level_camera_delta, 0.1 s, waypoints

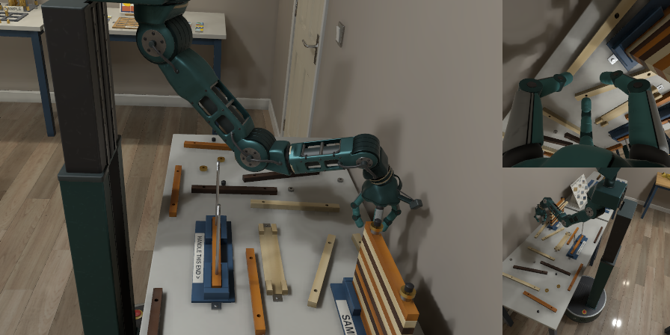R 357 735 995, -1 100 0, -95 -1 -32, 50, tips 0 -33 152, 29 17 153, -29 17 152. Base. Camera 864, 3 50 87, 100 -6 0

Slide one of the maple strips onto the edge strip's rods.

R518533483499515499501t500500501i500500500m499500500 B500500500
